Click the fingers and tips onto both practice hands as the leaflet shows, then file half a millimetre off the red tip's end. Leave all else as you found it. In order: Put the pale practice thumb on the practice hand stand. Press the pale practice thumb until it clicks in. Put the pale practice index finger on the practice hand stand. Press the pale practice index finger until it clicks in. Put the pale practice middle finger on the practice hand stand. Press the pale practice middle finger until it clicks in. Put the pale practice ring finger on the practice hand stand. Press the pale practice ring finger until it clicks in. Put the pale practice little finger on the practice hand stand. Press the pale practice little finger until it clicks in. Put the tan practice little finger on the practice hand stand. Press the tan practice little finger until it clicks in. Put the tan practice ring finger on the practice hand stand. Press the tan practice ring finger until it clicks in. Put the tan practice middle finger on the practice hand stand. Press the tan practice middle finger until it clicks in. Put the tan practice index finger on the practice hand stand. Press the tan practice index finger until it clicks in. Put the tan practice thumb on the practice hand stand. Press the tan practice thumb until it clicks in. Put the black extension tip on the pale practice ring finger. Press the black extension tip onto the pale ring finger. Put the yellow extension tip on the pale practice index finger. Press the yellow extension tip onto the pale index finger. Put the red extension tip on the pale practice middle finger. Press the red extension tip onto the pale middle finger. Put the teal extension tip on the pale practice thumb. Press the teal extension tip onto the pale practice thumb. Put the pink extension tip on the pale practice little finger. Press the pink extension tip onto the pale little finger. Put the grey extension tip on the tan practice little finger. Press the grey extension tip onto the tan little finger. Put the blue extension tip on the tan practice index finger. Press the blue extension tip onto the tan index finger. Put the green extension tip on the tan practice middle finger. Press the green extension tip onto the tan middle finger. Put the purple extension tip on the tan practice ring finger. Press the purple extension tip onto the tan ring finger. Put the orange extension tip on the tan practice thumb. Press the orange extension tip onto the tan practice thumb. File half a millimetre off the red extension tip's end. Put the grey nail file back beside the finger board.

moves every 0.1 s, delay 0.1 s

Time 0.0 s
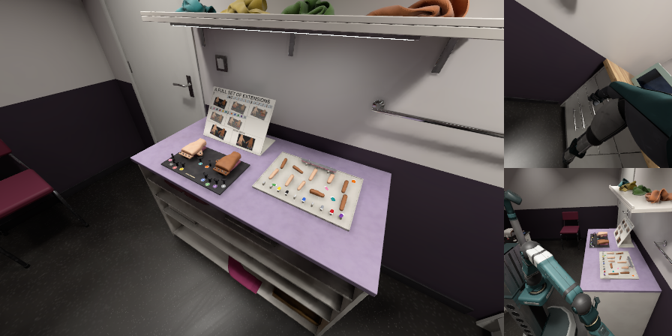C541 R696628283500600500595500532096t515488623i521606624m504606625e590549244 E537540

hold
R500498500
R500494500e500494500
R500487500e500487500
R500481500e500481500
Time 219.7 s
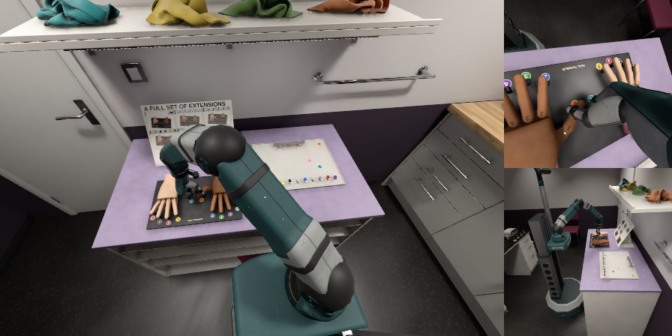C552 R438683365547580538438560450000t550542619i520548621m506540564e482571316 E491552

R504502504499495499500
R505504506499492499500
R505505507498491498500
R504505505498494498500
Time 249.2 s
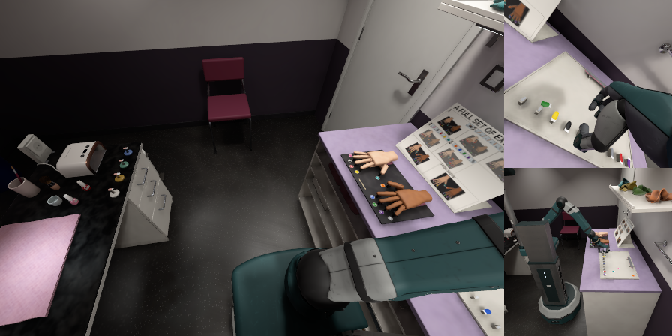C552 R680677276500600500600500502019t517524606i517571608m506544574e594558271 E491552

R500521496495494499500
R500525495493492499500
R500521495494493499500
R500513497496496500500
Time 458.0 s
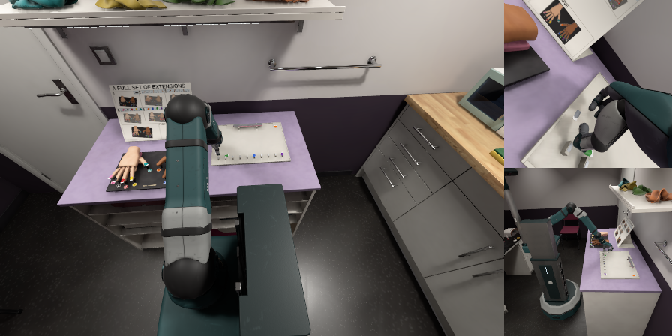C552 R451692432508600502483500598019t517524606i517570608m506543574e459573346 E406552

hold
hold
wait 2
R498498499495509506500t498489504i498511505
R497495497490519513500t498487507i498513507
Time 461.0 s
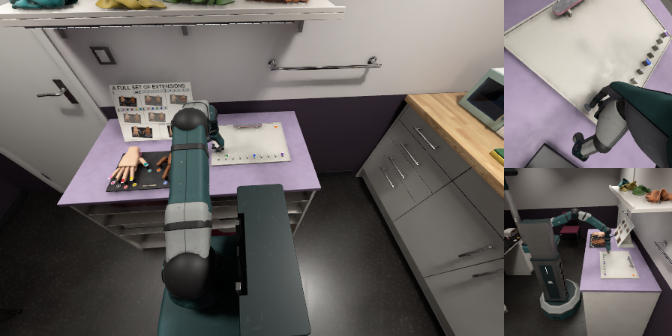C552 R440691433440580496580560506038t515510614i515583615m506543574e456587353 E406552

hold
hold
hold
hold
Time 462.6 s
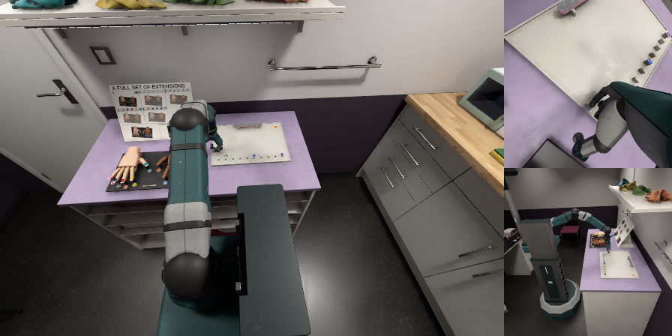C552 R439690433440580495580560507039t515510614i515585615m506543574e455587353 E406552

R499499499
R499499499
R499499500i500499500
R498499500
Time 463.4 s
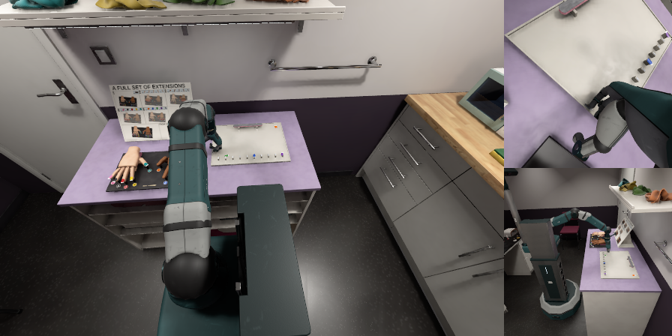C552 R438690433440580495580560507038t515510614i515583615m506543574e455586353 E406552

hold
hold
hold
hold
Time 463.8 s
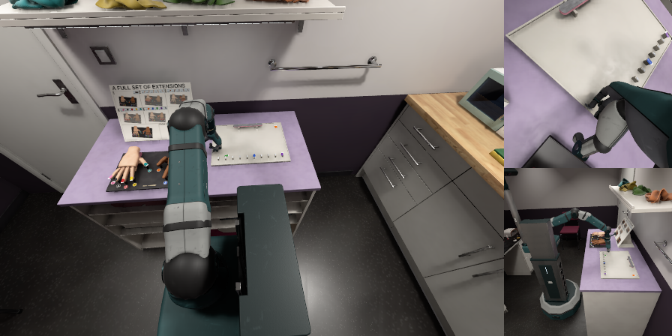C552 R437689433440580495580560507038t515510614i515583615m506543574e455586353 E406552

hold
hold
hold
hold
hold
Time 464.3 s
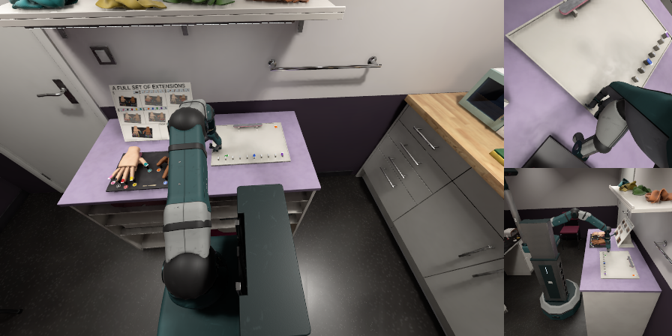C552 R438689433440580495580560507038t515510614i515583615m506543574e455586353 E406552

hold
hold
hold
hold
hold
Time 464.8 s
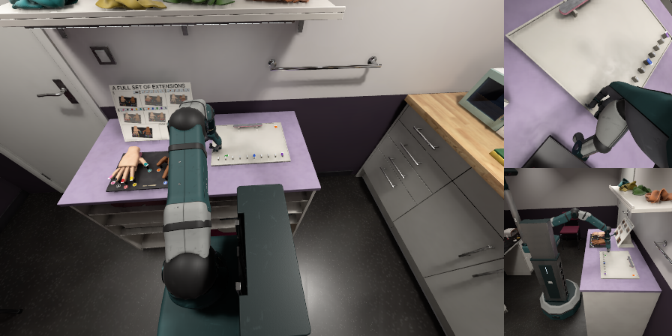C552 R438689433440580495580560507038t515510614i515583615m506543574e455586353 E406552

hold
hold
R499500499
R498500499500499500500
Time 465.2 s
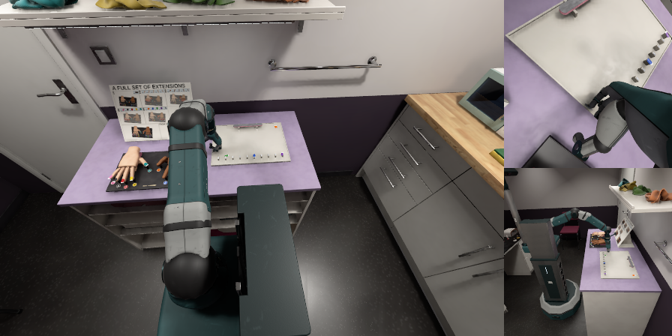C552 R438689433440580495580560507038t515510614i515583615m506543574e455586353 E406552

hold
R499500500
R499500500
hold
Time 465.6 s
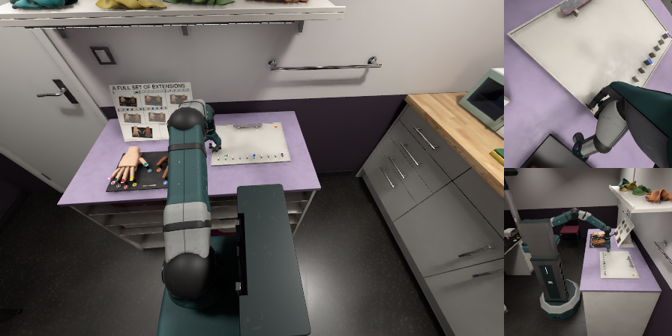C552 R437689433440580495579560508038t515510614i515583615m506543574e455586353 E406552

R499500500
R499500500
R499500500
R499500500i501500500
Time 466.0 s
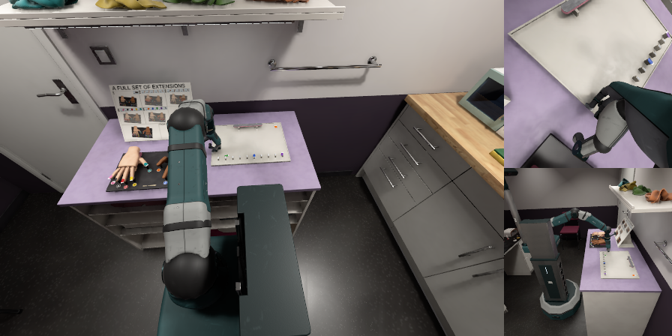C552 R437689433440580495580560507038t515510614i515583615m506543574e455586353 E406552

hold
hold
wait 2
R501499500
R502497500
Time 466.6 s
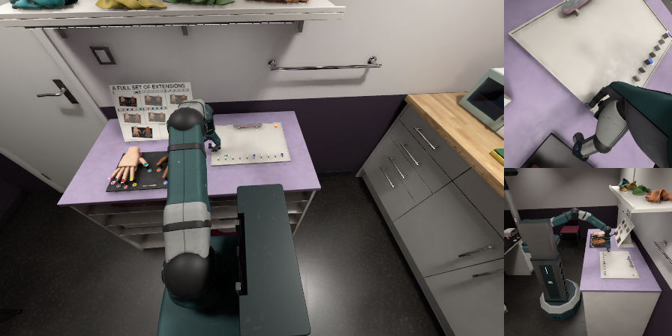C552 R436689433440580495580560508038t515510614i516583615m506543574e454586353 E406552

R503495500
R503490500
R502485500
R501482500
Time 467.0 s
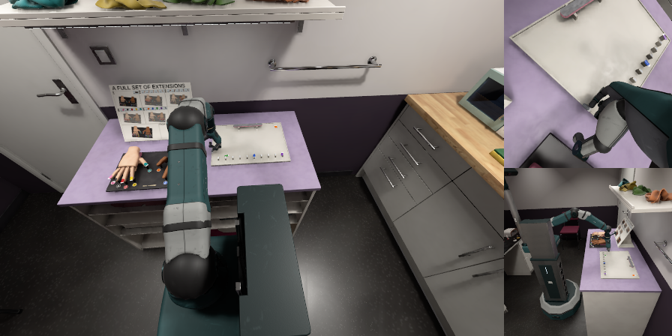C552 R437686433440580495580560507038t515510614i516583615m506543574e455585352 E406552

R500483500
R500490500
hold
R500500500
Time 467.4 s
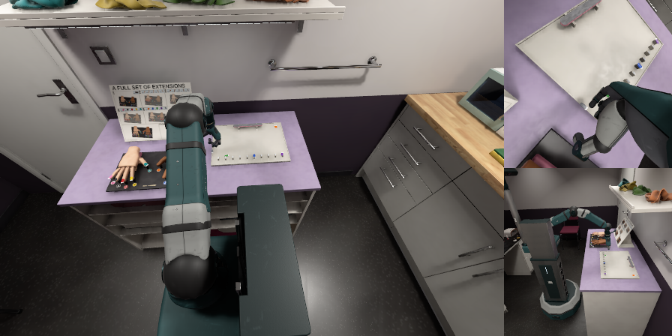C552 R438681433440580495580560507038t515510614i516583615m506543574e455581351 E406552

hold
Rt500504495i500495492
R500500499501495500500t501512492i501489493
R500501498503488500500i501490495
R500502495506478500500t500501500i500499500
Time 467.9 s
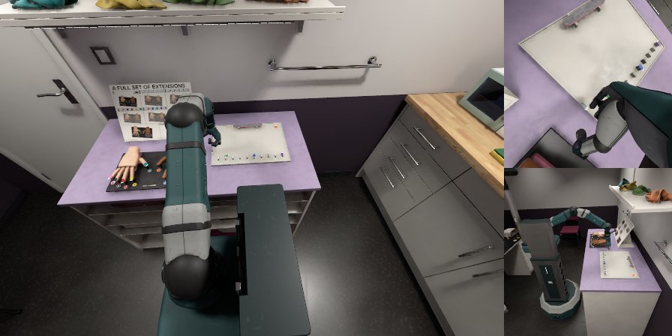C552 R438681432440580493579560512027t516518609i516575608m506543574e455581351 E406552

R500503494508469499500t501510496i502490496m500500498
R500503493509464498500t501503499i500498500m500500501
R501503493510462496500i500499500m500500501
R502503494511461495500
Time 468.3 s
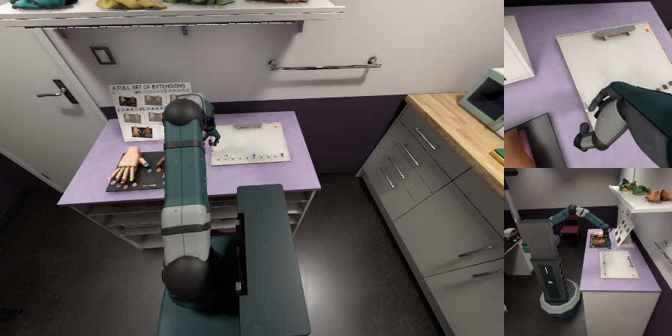C552 R438683429452584474561553559018t517524606i517569608m506543574e456576348 E406552

R502504495511461494500
R502505495511462492500
R502505496511462491500
R502505497510464490500
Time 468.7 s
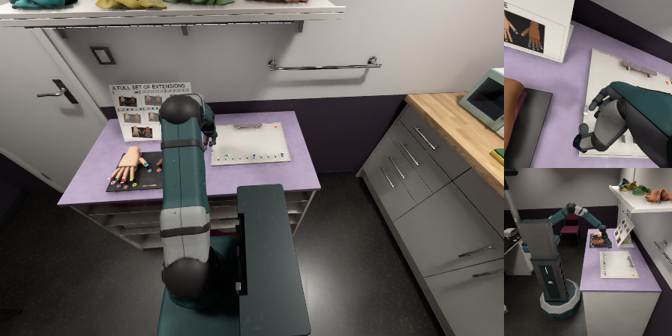C552 R440685427476592468527538589019t517523607i517570608m506543574e456573346 E406552

R501506498509468490500
R499510498507476492500
R497513499505484495500
R497513499502492497500
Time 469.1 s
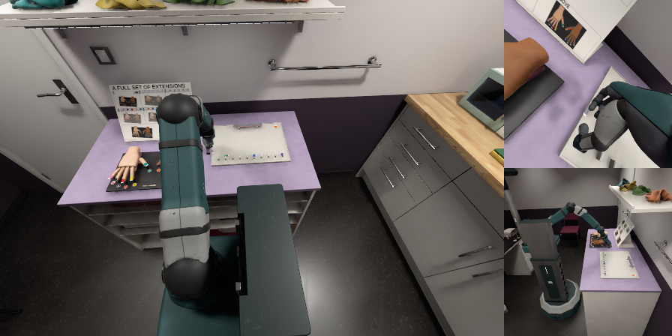C552 R441689426502597476489525596019t517523607i517570608m506543574e455573346 E406552

R497510500
R498505500
hold
hold
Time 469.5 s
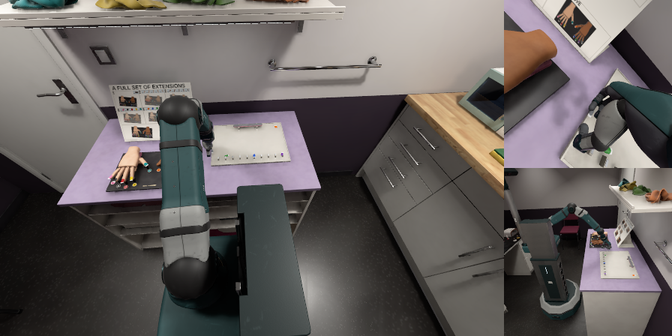C552 R440692426503597476487524596019t517523607i517570608m506543574e455574347 E406552

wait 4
R500504500
R500508500
R501511501
R501511501
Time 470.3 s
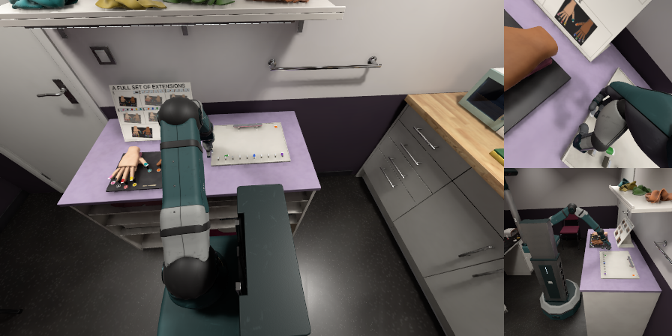C552 R440694426503597476487524596019t517523607i517570608m506543574e454575347 E406552

R501509500
R501505500501500500500
R502502500
R502500500
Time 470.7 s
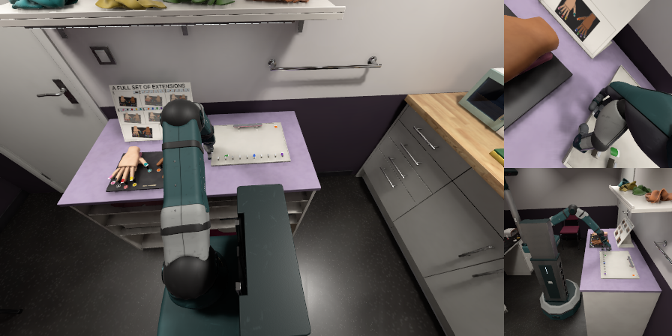C552 R441697426503597476487524596019t517523607i517570608m506543574e455578349 E406552

R502499500500501500500
R502498500
R502498500
R502498500
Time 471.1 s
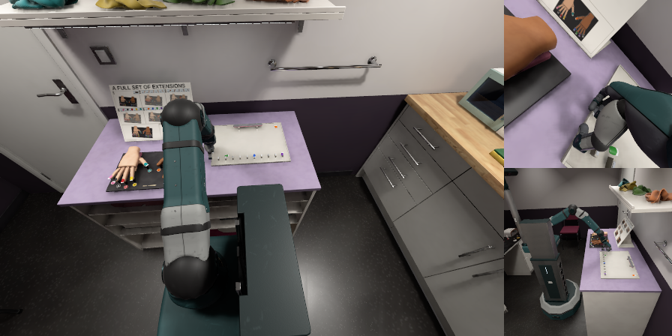C552 R442697427503597477488524596019t517523607i517570608m506543574e455577349 E406552

R502498500
R503498500
R504499500500501500500
R504499500
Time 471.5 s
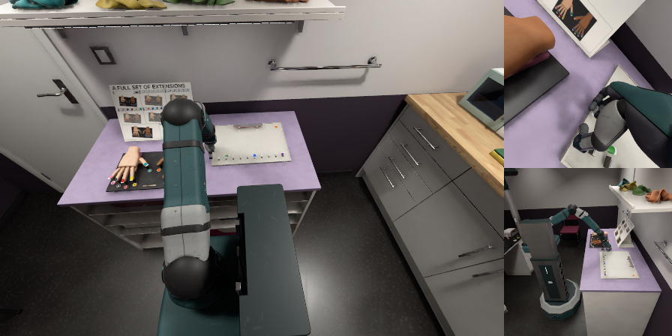C552 R443696427503597476488524596019t517523607i517570608m506543574e455577348 E406552

R504500500500501500500
R504500501
R504500500500501500500
R504500500
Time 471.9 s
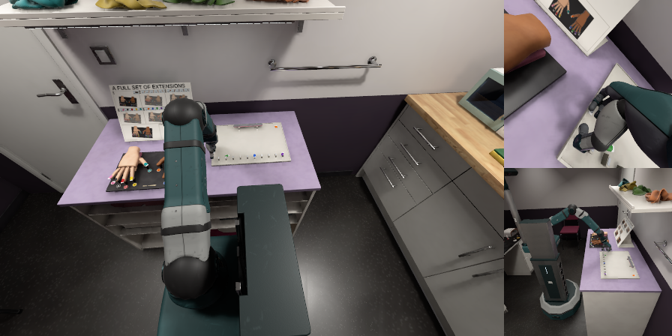C552 R444696427503597477489524597019t517523607i517570607m506543574e456577348 E406552

R502498500
R500496500
R500493500
R500491500
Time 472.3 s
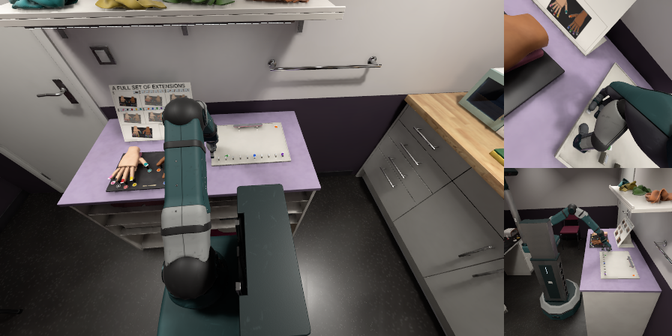C552 R445695427503597476490524597019t517523607i517570608m506543574e457576348 E406552

R500494500
hold
hold
R501499502503500500500
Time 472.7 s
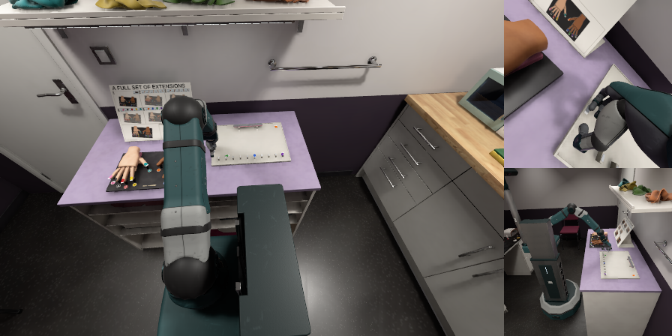C552 R445693427503597476490524597019t517523607i517570608m506543574e457575347 E406552

R503499504507501501500
R505499507512502502500
R506500509514502502500
R505500508513502502500
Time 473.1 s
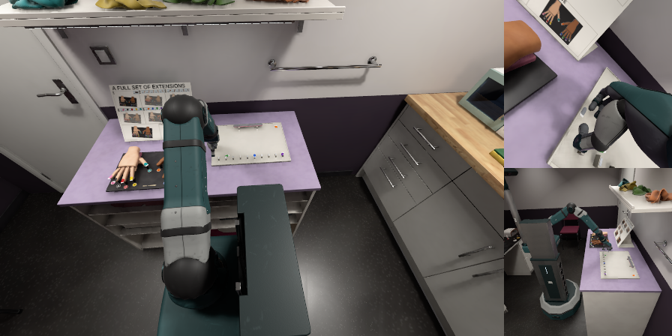C552 R446692430501599489492511599019t517523607i517570608m506543575e457574346 E406552

R503500505509501501500
R502500502505500500500
R501500501502500500500
hold
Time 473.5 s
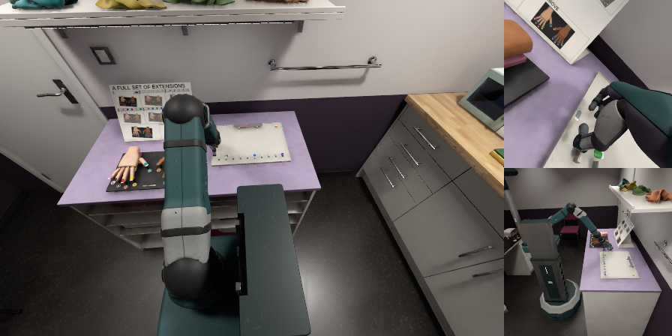C552 R447693432499600500493500600019t517523607i517570608m506543575e458573346 E406552

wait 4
R498504501
R497508502500499500500
R496511503
R496512503500499499500
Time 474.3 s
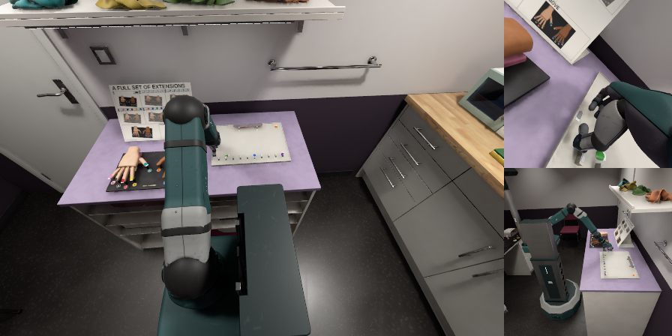C552 R447694433499600500492500600019t517523607i517570608m506543575e458575347 E406552

R497510502
R498506501500499500500
R499502500
R500501499500500500500
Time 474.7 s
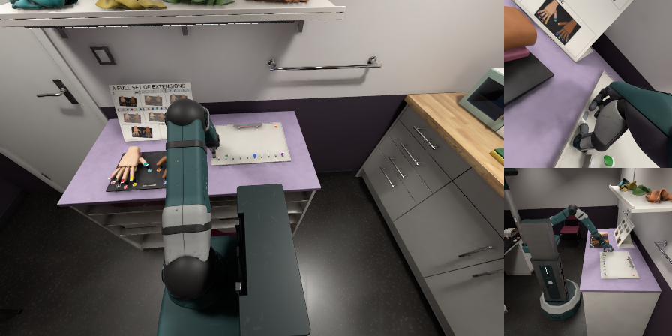C552 R446698434500600500491500600019t517523607i517570607m506543575e457578349 E406552

hold
hold
Rt500503500i500495501
hold
Rt500503500
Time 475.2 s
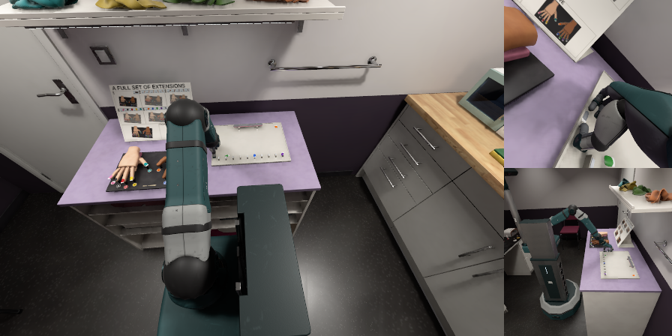C552 R446698434500600500491500600017t517524607i517568608m506543574e457578349 E406552

Rt501503500i501495500
Ri501495500
Rt501503500i501495500
Rt500503500i500495500
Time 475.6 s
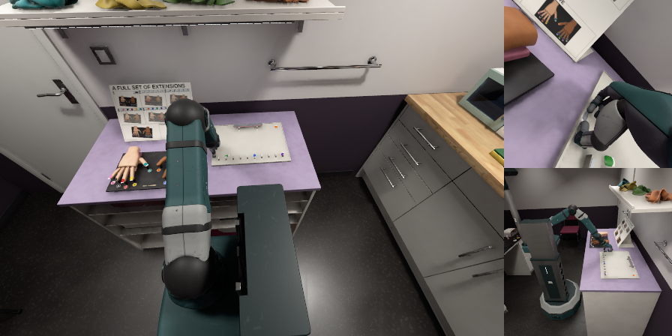C552 R446698434500600500491500600010t518528607i518562608m506543574e457578349 E406552

Rt500500499i500499499m500500499
Rm500500497
hold
Rm500500497
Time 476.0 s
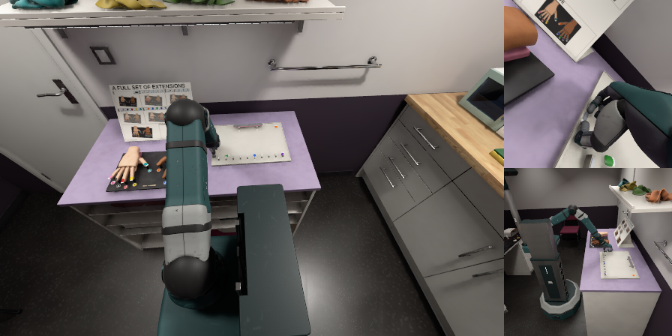C552 R446698433500600500491500600010t518528606i518562607m506543572e457578349 E406552

R500501500t500501500i500499500m500500498
hold
hold
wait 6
R500499500
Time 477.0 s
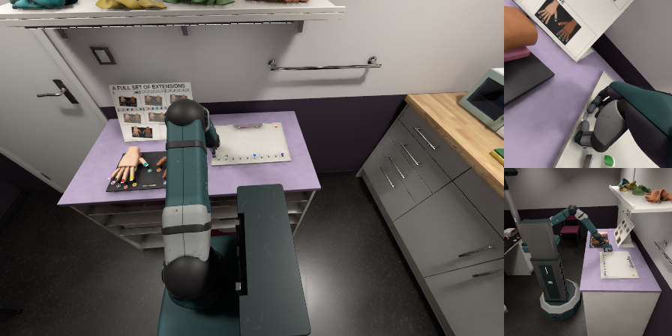C552 R446698434500600500491500600010t518528606i518562607m506543570e457578349 E406552

R500495500
R499488500
R497481498i500498500m500500499
R491472494500498500500t500501500
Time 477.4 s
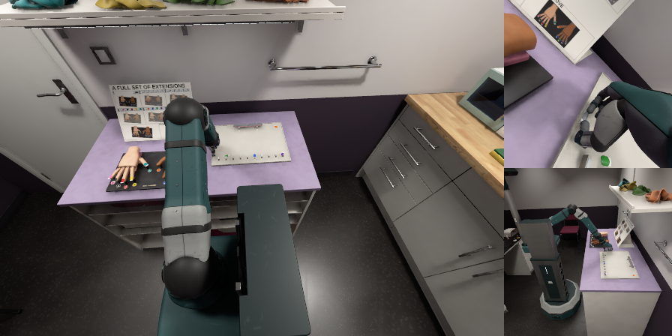C552 R445695433500600500491500600009t518528606i518562607m506543570e457576348 E406552

R483465490500497500500
R471465481499495501500
R460471474499494501500
R450483468499492501500
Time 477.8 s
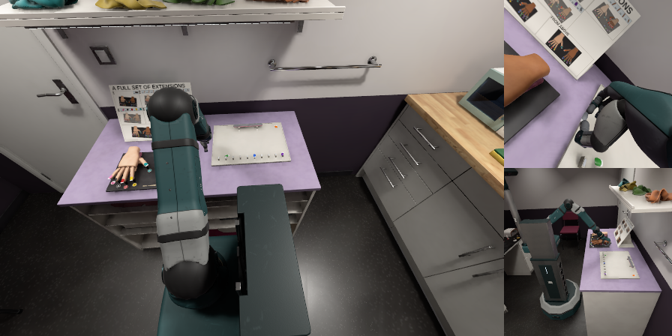C552 R434680426499600500484500599009t518529607i518562608m506543569e453563338 E406552

R443493464499490501500
R440498462498490501500
R439500461498489502500
R438501460499489502500
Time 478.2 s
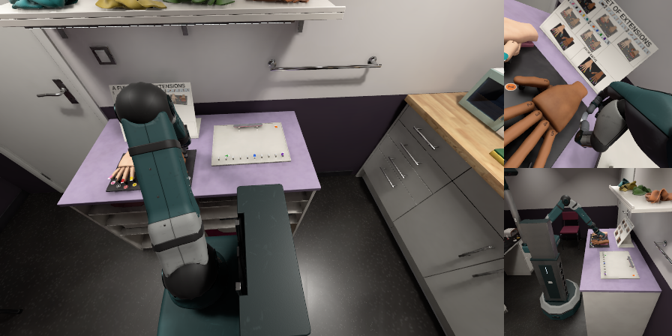C552 R413678412498600498471501596009t518529607i518561608m506543569e446559332 E406552

R438500461498489502500
R441499463498489501500
R445499466499490501500
R455498471499492501500
